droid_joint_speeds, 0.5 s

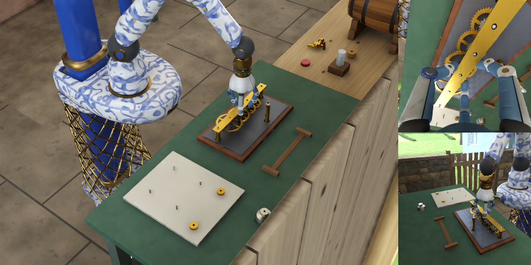R joints -30 27 -9 113 7 39 17, 450 159 896, 0 0 -100, 100 -1 0, 42, tips 0 -22 149, 28 16 147, -28 16 147. Torso joints 531. Base. Camera 1177 -971 2094, -45 55 -70, 79 61 -4

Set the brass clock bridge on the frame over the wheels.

[0.00, 0.02, 0.00, 0.00, 0.00, -0.02, 0.00, 0.72, 0.000, -0.038, 0.017, 0.001, 0.022, 0.004, -0.001, 0.019, 0.003, 0.000, 0.000, 0.000, 0.000]
